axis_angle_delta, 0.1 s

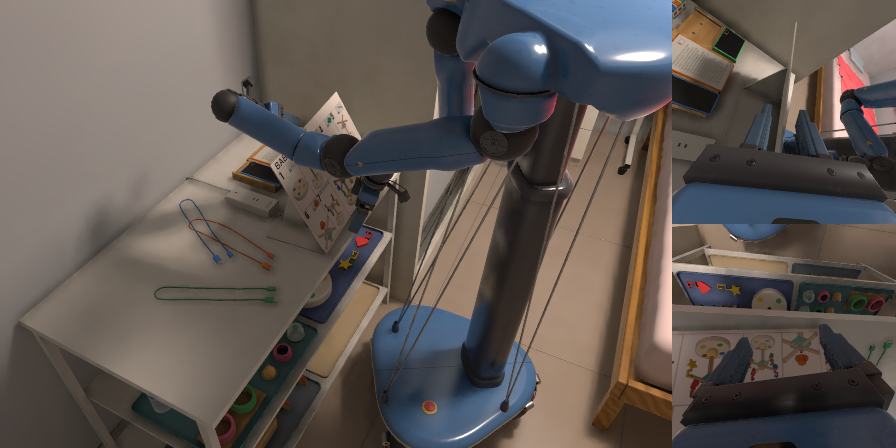R 301 -102 93, 30 -8 -95, 26 97 0, 94. L 477 -261 295, -61 -54 -57, -79 40 47, 35. Base. Camera 410 1002 1054, -3 -74 -67, -100 5 -1

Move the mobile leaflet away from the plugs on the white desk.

right position: 0.0 0.0 0.0
left position: -0.8 -0.7 -0.5; rotation: 0.87 0.40 -0.28 2.5
base: 0.0 0.0 0.0
